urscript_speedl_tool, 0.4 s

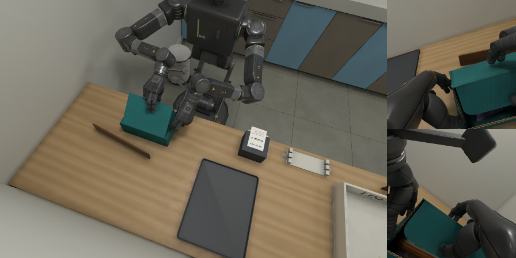R -128 767 541, -16 87 -47, -27 -49 -82, 56, tips 15 11 125, 24 82 125, 6 82 125, -10 40 66, -21 39 60. L -32 823 499, -34 93 11, 20 -4 98, 55, tips 16 -12 124, 23 -82 126, 6 -82 125, -10 -41 66, -21 -39 60. Base. Camera 1772, 6 87 48, 100 -7 0

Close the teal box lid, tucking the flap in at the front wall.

speedl(in_tool([0.002, -0.003, 0.006, 0.00, 0.00, 0.00]), a=5) # right
rq_move(112) # right
set_thumb([0.000, 0.000, 0.000]) # right
set_index([0.000, 0.000, 0.000]) # right
set_middle([0.000, 0.000, 0.000]) # right
set_ring([0.000, 0.001, 0.002]) # right
set_little([0.000, 0.000, 0.000]) # right
speedl(in_tool([0.000, 0.001, -0.001, 0.00, 0.00, 0.00]), a=5) # left
rq_move(110) # left
set_thumb([-0.007, 0.000, 0.000]) # left
set_index([0.000, 0.000, 0.000]) # left
set_middle([0.000, 0.000, 0.000]) # left
set_ring([0.000, 0.000, 0.000]) # left
set_little([0.000, 0.000, 0.000]) # left
set_base([0.000, 0.000, 0.000])
